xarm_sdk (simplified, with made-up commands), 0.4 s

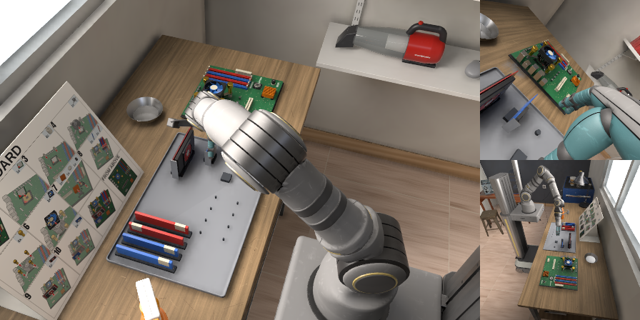R 415 -291 141, 0 0 -100, 1 -100 0, 81, tips 13 -11 103, 20 89 104, 5 90 105. Base. Camera 164 404 926, 18 -63 -76, -95 -31 3
arm.set_servo_cartesian([415.2, -291.1, 140.9, -179.8, 0.1, 0.4])
arm.set_gripper_position(850)
arm.move_thumb(12.7, -10.7, 103.2)
arm.move_index(20.0, 88.8, 104.4)
arm.move_middle(5.0, 89.8, 105.4)
base.move(0.0, 0.0, 0.0)

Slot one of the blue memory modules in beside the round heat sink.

arm.set_servo_cartesian([415.6, -291.4, 140.7, -179.7, 0.1, 0.4])
arm.set_gripper_position(846)
arm.move_thumb(12.7, -10.8, 103.3)
arm.move_index(20.1, 88.9, 104.5)
arm.move_middle(5.1, 90.1, 105.4)
base.move(5.9, 54.8, 0.0)
